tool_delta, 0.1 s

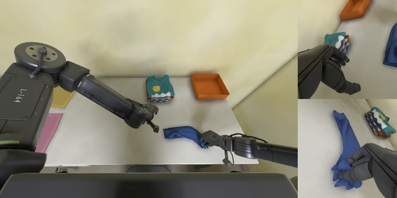R 295 627 155, 4 100 -3, -68 4 73, 2, tips 13 31 105, 17 45 105, 4 45 105, -11 39 102, -23 41 92. L 16 519 254, 0 100 0, -50 0 -87, 53, tips 13 -6 105, 18 -72 105, 3 -72 105, -11 -72 103, -23 -74 92. Base. Head 0 54. Camera 1423, 0 81 58, 100 0 0

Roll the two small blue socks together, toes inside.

R500500496515501500498t501517494i500492497m500496499r500500500l500500500 L500499500t500500500i500500500m500500500r501500500l500500500 B500500500
